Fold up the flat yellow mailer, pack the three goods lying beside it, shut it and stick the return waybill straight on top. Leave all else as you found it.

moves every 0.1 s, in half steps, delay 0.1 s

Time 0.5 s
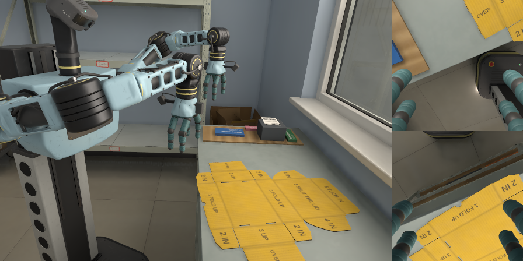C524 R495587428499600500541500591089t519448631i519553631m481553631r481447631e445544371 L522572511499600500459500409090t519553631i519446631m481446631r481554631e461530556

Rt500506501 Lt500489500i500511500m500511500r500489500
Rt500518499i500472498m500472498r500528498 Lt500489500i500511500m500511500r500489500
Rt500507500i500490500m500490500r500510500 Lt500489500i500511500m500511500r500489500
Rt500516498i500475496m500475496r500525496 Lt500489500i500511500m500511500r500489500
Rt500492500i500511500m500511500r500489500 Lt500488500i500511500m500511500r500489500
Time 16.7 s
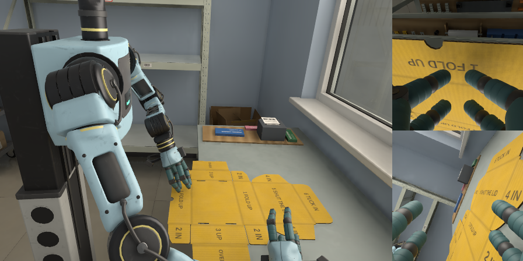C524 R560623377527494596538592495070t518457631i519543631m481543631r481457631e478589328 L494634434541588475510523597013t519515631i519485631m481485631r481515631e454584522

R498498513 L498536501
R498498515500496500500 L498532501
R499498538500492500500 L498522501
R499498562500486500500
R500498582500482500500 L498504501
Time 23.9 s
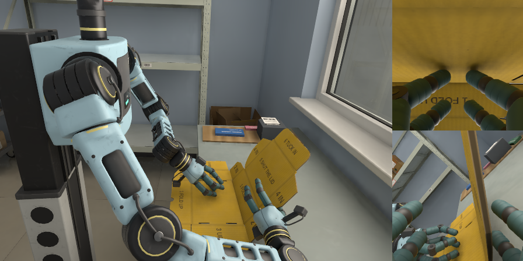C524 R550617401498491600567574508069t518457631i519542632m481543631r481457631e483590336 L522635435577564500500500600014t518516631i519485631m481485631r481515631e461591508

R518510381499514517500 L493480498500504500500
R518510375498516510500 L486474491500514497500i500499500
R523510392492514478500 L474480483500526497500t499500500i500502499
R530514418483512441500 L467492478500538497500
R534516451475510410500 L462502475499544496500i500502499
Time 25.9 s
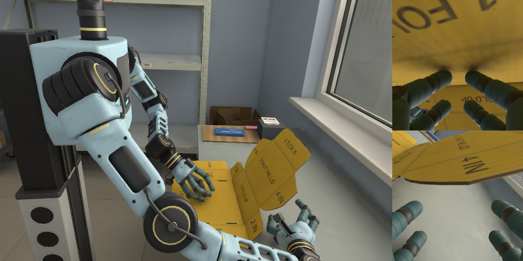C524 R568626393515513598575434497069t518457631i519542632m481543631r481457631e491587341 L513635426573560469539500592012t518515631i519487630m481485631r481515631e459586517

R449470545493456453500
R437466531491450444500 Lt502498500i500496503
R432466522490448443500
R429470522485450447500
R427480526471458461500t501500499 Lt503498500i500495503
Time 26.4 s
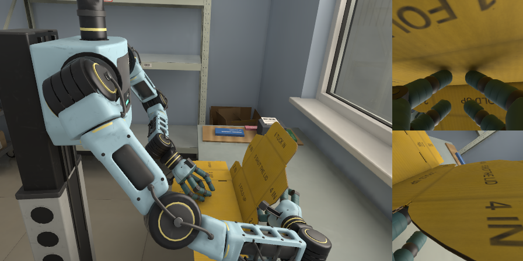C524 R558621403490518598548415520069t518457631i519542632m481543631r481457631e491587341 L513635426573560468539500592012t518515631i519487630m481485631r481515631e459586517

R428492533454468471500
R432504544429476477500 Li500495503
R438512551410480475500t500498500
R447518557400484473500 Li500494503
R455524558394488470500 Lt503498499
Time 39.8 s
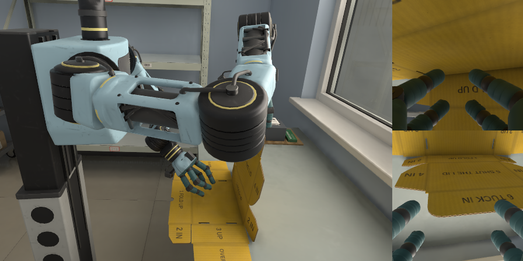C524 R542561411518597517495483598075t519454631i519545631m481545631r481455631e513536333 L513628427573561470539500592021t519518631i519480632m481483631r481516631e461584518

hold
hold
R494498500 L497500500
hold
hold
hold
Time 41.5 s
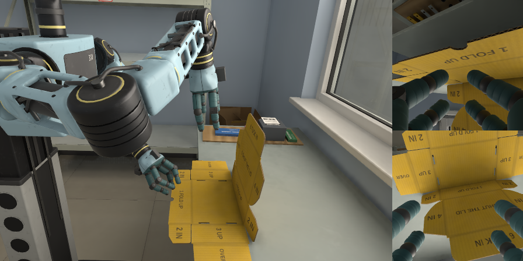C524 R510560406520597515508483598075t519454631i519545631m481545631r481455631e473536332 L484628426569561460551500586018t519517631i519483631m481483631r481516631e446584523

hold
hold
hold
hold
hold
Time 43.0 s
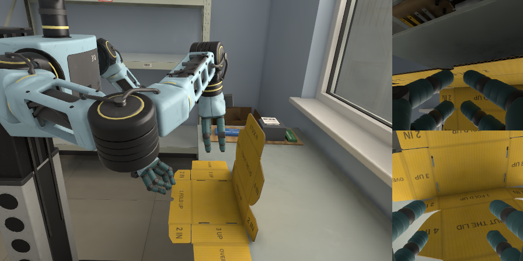C524 R516580409514598511506488599063t519461631i519540631m481540631r481460631e475542335 L479634434573558463545500589006t519512630i519490629m481491629r481509629e439584527

R524632521490492506500t500505499i500493499m500493499r500507499 L460542551496490490500r500506502
R524632521490492506500t500497500i500504500m500504500r500497500e511542546 L464546547496492490500m500497501
R525632523492494507500e508542549 L476556534496496490500
R525632523492494507500e508542554 L489562520495498491500
R525630523491494505500 L501566507496502493500
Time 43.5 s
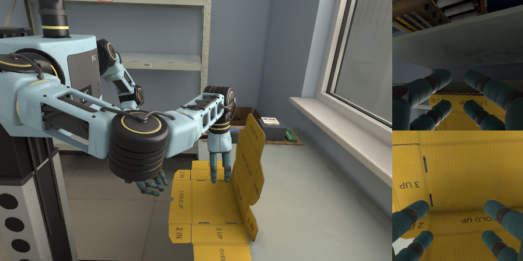C524 R521605413509599505502495600055t519463631i519535631m481535631r481465631e477552344 L473642443578552466540500592012t519514631i519486631m481486631r481514631e431584532

R523628520493494504500 L508564503496504493500
R517616517494494502500m500501500 L524550500498504494500
R511600512496496501500 L537536500e520506483
R505578506 L550518499e526500488
R501560502 L554508501e527496492
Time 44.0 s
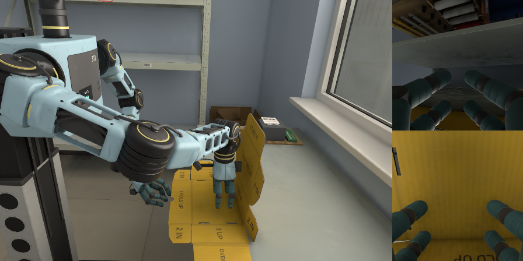C524 R525632417504600500498500600059t519462631i519537631m481538631r481462631e478561357 L477655444580547463542500591012t519514631i519486631m481486631r481515631e431587528

R499546498 L557502501500500500500
R499534498 L552496502
R497524497 L527476500501498502500
R499524498500500500500i500501501 L502454499504496507500
R497524497 L489432496507490520500
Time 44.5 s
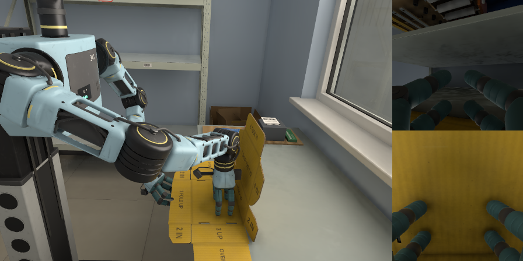C524 R526638417504600500498500600059t519461630i519537630m481538631r481462631e477564360 L486654444580547464541500591012t519514631i519486631m481486631r481515631e436586527

R497524497t500501501i500502502 L492420497510482536500
L502414496514476549500e536478505
Rt499502502i500503502 L509416495516474558500e555482490
L526420493515472566500e571484472
Ri500504502 L543428492513468573500e584486456
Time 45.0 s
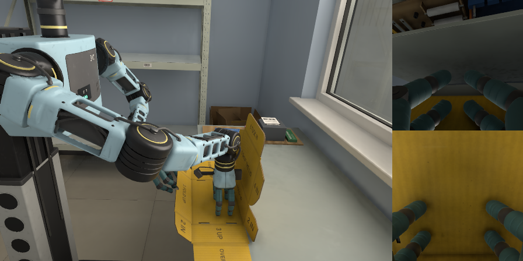C524 R526638418503600500498500600059t519461631i519537630m481538631r481462631e477564361 L486638444567571479527503596012t519514631i519486631m481486631r481514631e440582530

L559436491510468576500
Ri500504502 L567446492510470576500
L578460493512476572500
Ri500505502 L584476493511480565500
L577496494508486554500
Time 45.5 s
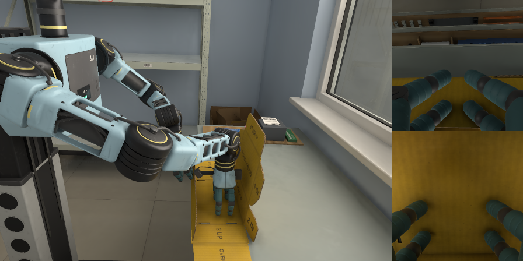C524 R526638417503600500498500600059t518462631i519537631m481538631r481462631e477564361 L495629444529596495505504600012t519514631i519486631m481486631r481514631e457579519

L563512496506490543500
Ri500505501 L541522499502496527500
L524526500
L515530502
Ri500505501 L514534501m500499501r500500501
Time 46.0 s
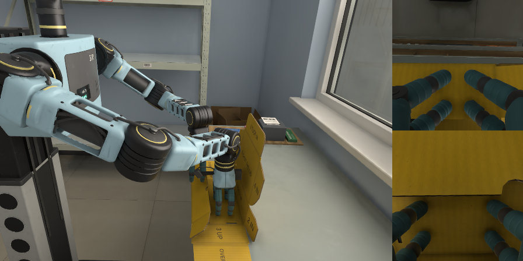C524 R526638417503600500498500600060t518462631i519538631m481538631r481462631e477564361 L505630443500600500498500600012t519514631i519486631m481486630r481515630e465577508

L513534502
Rt501501501 Lm500498501
Rt501501500
hold
Lm500498502r500500502
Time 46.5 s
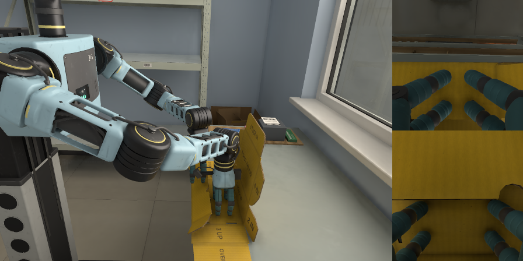C524 R525638417504600500498500600060t518462631i519539631m481538631r481462631e477564361 L506631443502600500498500600012t519514631i519486631m481486630r481515630e465577508

Rt501501500i500504500 Lm500497502
L510530502r500499503
Rt502500501 L510534502m500497503
Ri500503501 L510536502
Lm500497503
hold
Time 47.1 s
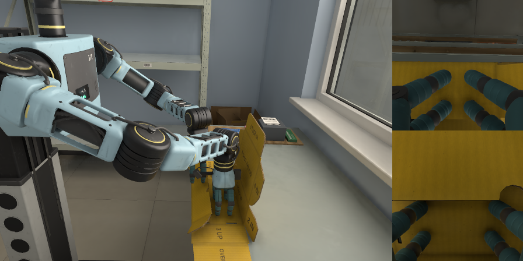C524 R525638417504600500498500600061t519462631i519539631m481538631r481462631e477564361 L506631443503600500498500600012t519514631i519486631m481486631r481515631e465577508

Ri500502501
Lm500496503
Rt500500501
Ri500501501 Lr500499503
Lm500495502
L510538502
Rt500501501 Lm500495502
Ri500501501 Lm500495502r500500502
hold
hold
Rt499501500i500500501 L511538501499500508500
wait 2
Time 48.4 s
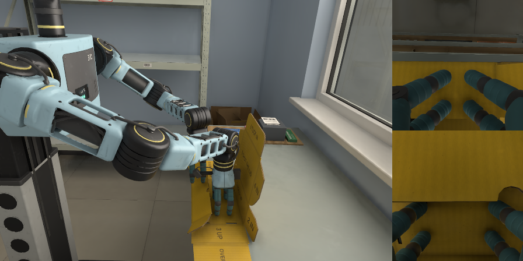C524 R525638417504600500498500600061t519462631i519539631m481538631r481462631e477564361 L506631443504600500498500600012t519514631i519486631m481486631r481514631e465577508

hold
Lr500501502
Ri500499502
hold
Rt501502501 Lm500494503
Ri500499501
hold
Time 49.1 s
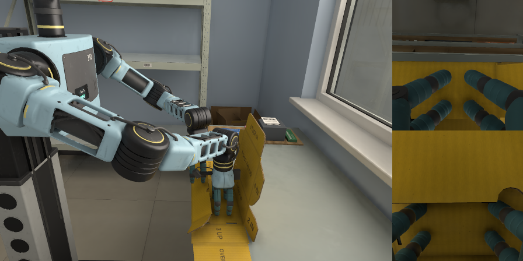C524 R525638417504600501498499600061t518461631i519539632m481538631r481462631e477564361 L506631443503600500498500600012t519514631i519486631m481486631r481514631e465577507

hold
hold
Ri500498500
hold
Lm500493503
Rt500503500
hold
Ri500497501
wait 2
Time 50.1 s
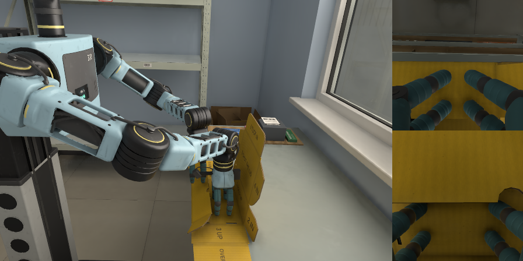C524 R525638417504600500498500600061t518462631i519539631m481538631r481462631e477564361 L506631443503600500498500600012t519514631i519486631m481486631r481514631e465577507

hold
Ri500496501 Lm500492503r500501503
hold
Rt501503501
Lr500502503
Ri500496501
hold
Ri500495501
hold
Rt500504501 Lm500492504
hold
Lr500503503
hold
Ri500494501
Rt500504500 L510538502m500491503
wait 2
L507520502t500506500i500494500m500485502r500509502
L500502500500500506500t500509500i500491500m500480502r500513502
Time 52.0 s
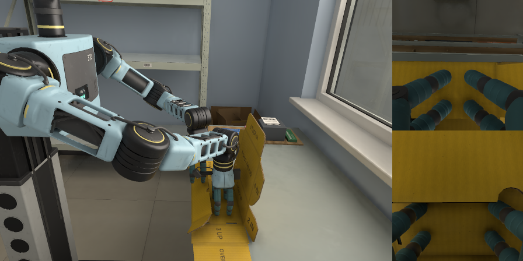C524 R525638417504600500498500600061t518462631i519539631m481538631r481462631e477564361 L506631443503600500498500600013t519514631i519486631m481486631r481514631e465577508

Rt501504500i500493500 L482486500500500497500m500478502r500515502
L457474500501500486500m500479502r500516502
Rt500505500 L433476500502498477500m500487500r500512500
L420482503499498474500m500495499
L424476519494500478500m500503499r500502499
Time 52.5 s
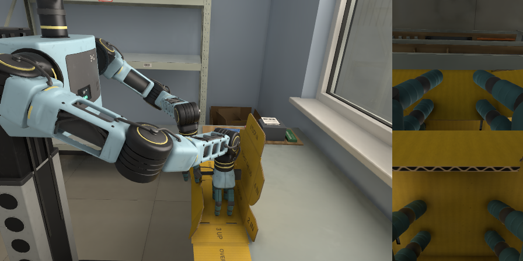C524 R525638418503600500497500600061t519461631i519538631m481538631r481462631e477564361 L498626443512599500498500600030t519523631i519477631m481464633r481530633e463578512

L439464545488502486500m500511499r500494499
Rt499506501 L473454585478504496500m500512499r500492499
L504452611471506504500
L518464593476504505500m500505499
L515480553
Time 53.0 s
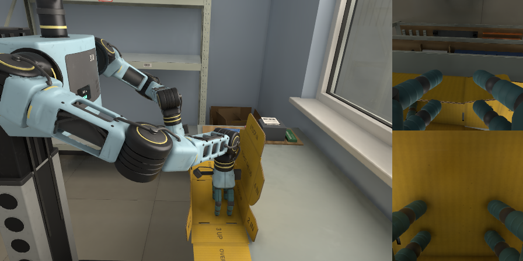C524 R525638418503600500498500600061t519461631i519538631m481538631r481462631e477564361 L490619454519598489500511599030t519523631i519477631m481474631r481525631e451573530

Ri500494501
L506502500500500500500m500501500r500499500
Rt499507500
hold
Rt499507500
Rt499507501
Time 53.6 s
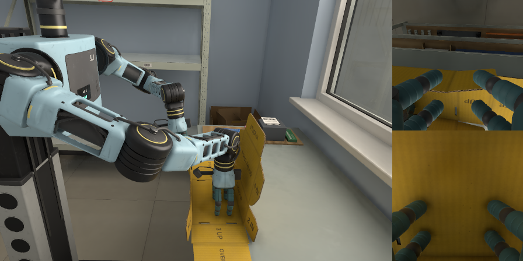C524 R525638418503600500498500600061t519461631i519538631m481538631r481462631e477564361 L491616461518597483501517599030t519523631i519477631m481477631r481523631e447568537

Ri500494502
Rt499508501 L506504498
hold
Ri500494501
L506502498
Rt499508500 L504502499
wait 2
L543502528497504500500t500512500i500488500m500488500r500512500
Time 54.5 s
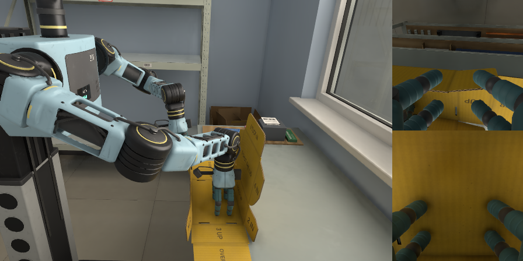C524 R525638417502600500498500600061t519461631i519538632m481538631r481462631e477564361 L492617460518597483501517599030t519523631i519477631m481477631r481523631e447569537

Ri500493500 L584502560496506501500t500515500i500485500m500485500r500515500
L616502584493508501500
Rt499508499 L626500592490508501500i500493500
L627500591490508501500
L630500588492510499500
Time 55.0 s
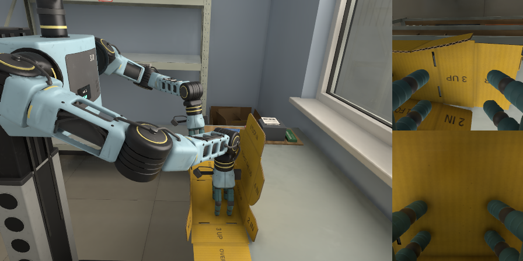C524 R525638418503600500498500600060t518462631i519538631m481538631r481462631e477564361 L510617474516596478505521598059t519538631i519463631m481463631r481537631e447565539

L635500573493510495500
L642500554496510493500
L650498529496510490500
Rt499507501 L648500506499508490500
L631500473498500491500
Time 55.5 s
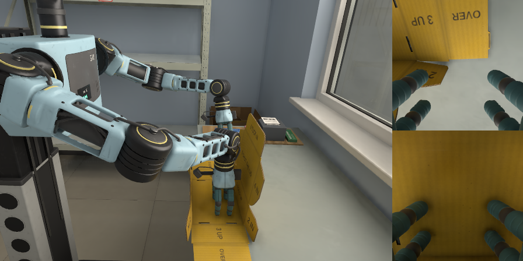C524 R525638418503600500498500600059t518462630i519538631m481538631r481462631e477564360 L539616487517594472513526596059t519538631i519462631m481462631r481538631e457564532

L604506446496492493500
L566532439496488495500
L535560448496490498500
Rt499506501 L509584471
L492590491498496501500
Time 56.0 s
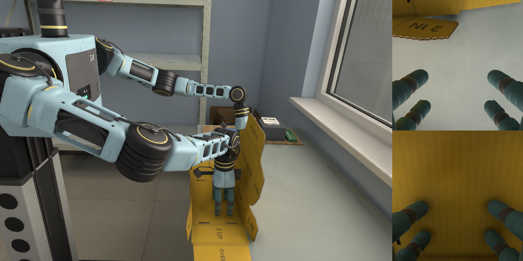C524 R525638418502600500498500600059t518463631i519538631m481538631r481462631e477564361 L555622478521593469510529595059t519538631i519462631m481462631r481538631e471565514

L468570512501494507500
L447544525502492514500e472514535
L429518522501492520500
Rt500505500 L421506510501494523500
L422502486500498521500
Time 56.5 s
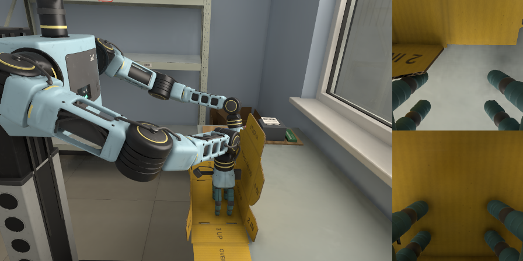C524 R525638418502600500498501600059t518463631i519538631m481538631r481462631e477564361 L546633481515594470503529596060t519538631i519462631m481462631r481538631e467569516

L426502467502500514500
Ri500494501 L428504451507500508500
L429504443514500504500i500499500
L425508441521500503500
L429506440525500502500i500496500
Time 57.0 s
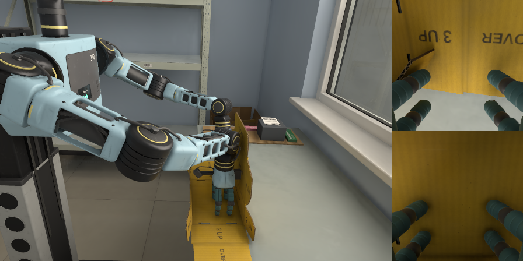C524 R525638418502600500497500600059t519462631i519537631m481538631r481462631e477564361 L531633474508597475500525597058t519538631i519464631m481462631r481538631e460571523

L445508437528498502500
L468510433528498502500
Ri500495502 L495512427525498502500i500499500
L518512429520500501500
Rt499505501 L531510438i500501500
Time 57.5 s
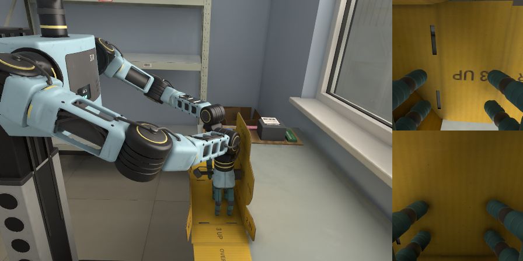C524 R525638418503600500497500600059t519462631i519537631m481538631r481462631e477564361 L522635462508599493498508600061t519538631i519461631m481463631r481538631e462573518

Ri500496501 L537506452m500499500
L538506467
L534506478
L524504487
Rt499504501 Lm500498500
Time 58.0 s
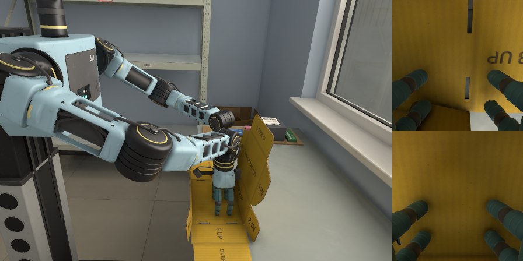C524 R525638418502600500498500600059t518462631i519537631m481538631r481462631e477564361 L529636452507600497499503600060t519538631i519462631m481463631r481538631e469573505

hold
L504502499m500498501
Rt500504500
Ri500497500
L502502499m500499500
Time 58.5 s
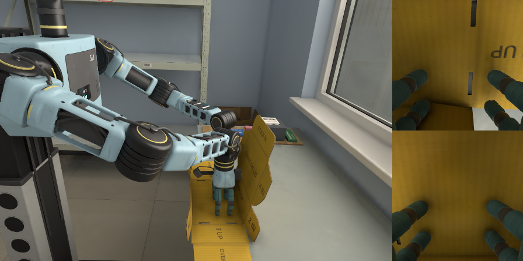C524 R525638418502600500498500600059t518462631i519537631m481538631r481462631e477564361 L530636452507600497499503600060t519538631i519462631m481461632r481538631e470573504

hold
Ri500497501 L488494505493500501500
Rt499503501 L468480512482500500500
L449458523473502500500m500500499
L439434537473502500500
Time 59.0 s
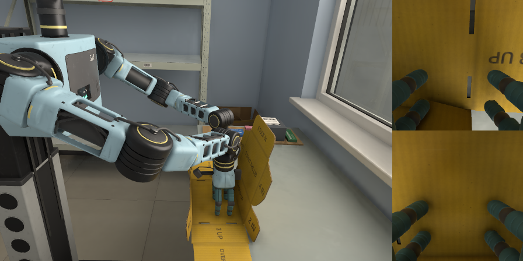C524 R525638418502600500497500600059t519463631i519538631m481538631r481462631e477564361 L527634452508599492499508600060t519538631i519462631m481461631r481538631e468574507

L449420558477502501500e452476603
Rt500502501 L468416581483502502500
L470430590487502503500m500501500
L448454583491500505500
L418478561495500507500
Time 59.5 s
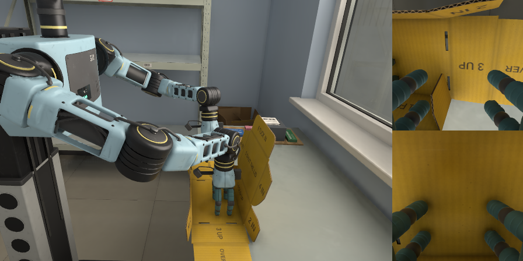C524 R525638418502600500497500600059t519462631i519537631m481538631r481462631e477564361 L517619466508597477500523597060t519538631i519462631m481461631r481538631e458569528

Ri500498502 L395494541499500508500
L383502528499502508500
Ri500499502 L377506520501500510500
L387518516501500510500
L408536514499500508500
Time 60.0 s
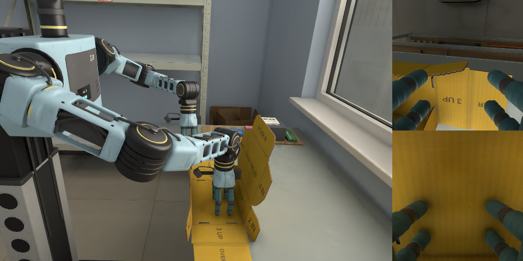C524 R525638418503600500497500600059t519462631i519537631m481538631r481462631e477564361 L495618474504597476499524597060t519538631i519462631m481462631r481538631e443563542

Rt499503500i500500501 L441562509
L471582504
L504582507
L536564519
Ri500500501 L559538525
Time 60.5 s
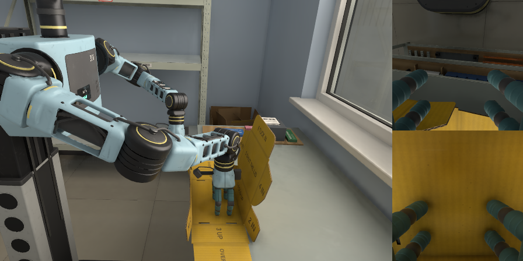C524 R525638418503600501498499600059t518462631i519537631m481538631r481462631e477564360 L485631477501597475498525597060t519538631i519462631m481462631r481538631e435562546

Rt500502501 L577516521
L583504504500500500500
L582498481496500501500
Ri500501501 L579498463
L577498451502500499500
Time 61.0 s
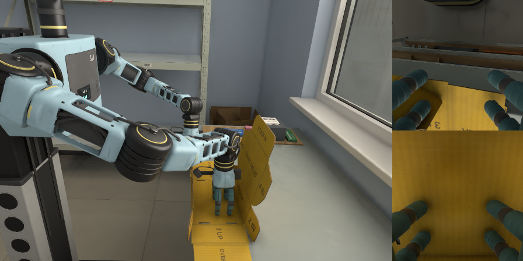C524 R525638418503600500497500600059t519462631i519537631m481538631r481462631e477564361 L500634478500597474498526597060t519538631i519462631m481463631r481538631e441567541

L577500446510500499500m500499501
L577502446520500499500
Ri500502501 L568502441526498499500
Rt499502501 L551506434528498499500m500498500
L526508429528498499500
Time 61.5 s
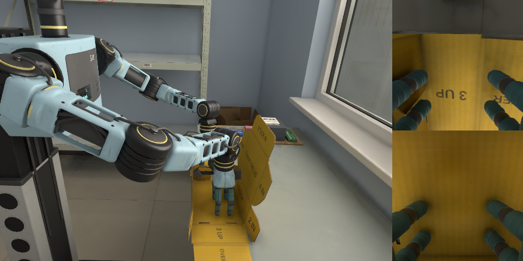C524 R525638418503600500497500600059t519462631i519537631m481538631r481462631e477564361 L515634468500599484498516599059t519538631i519462631m481462632r481538631e456573527

L503510428526498499500e544504432
L485512434518498500500m500502500
Ri500502501 L470508444510500499500i500499500
L464506459
L464504471
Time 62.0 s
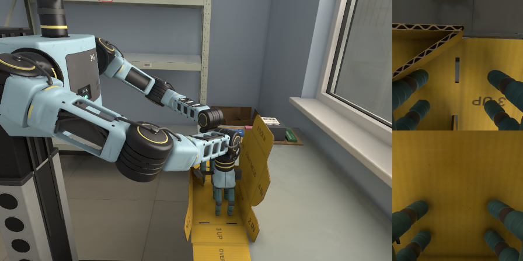C524 R526638417503600500498500600059t519463631i519538631m481538631r481462631e477564361 L514636455500600497498503600059t519538631i519463631m481461631r481538631e464575513

Rt499501501 L472504480
Li500498501
hold
Rt499500500
hold
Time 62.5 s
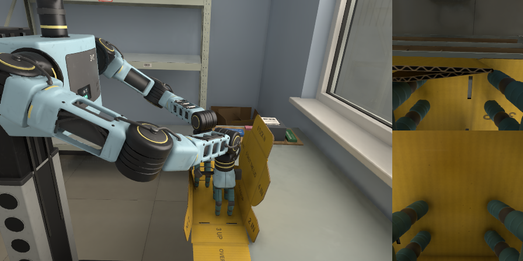C524 R526638417503600500498500600059t518463631i519538631m481538631r481462631e477564361 L510636451500600497498503600060t519538631i519462632m481461631r481538631e463576513

Li500499500
hold
Li500499499
Rt500500501
L500500500
hold
Li500500499
Li500501500
hold
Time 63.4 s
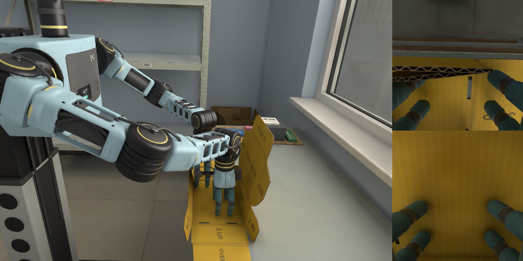C524 R526638418503600500498500600059t519462631i519538631m481538631r481462631e477564361 L510636451500600497498503600060t519538631i519461631m481461631r481538631e463576513

Rt499500502i500503501
L506498500497500500500t500494500i500506501m500506500r500494500
L522486507488500495500t500488500i500512500m500512500r500488500
Rt499499501 L543468516477500488500t500488500i500512500m500512500r500488500
L552442523480500489500t500497499i500505499m500505499r500495499
L551422525491500489500t500486496i500522494m500522494r500478494
L535410522513500497500t500474490i500538483m500538483r500462483
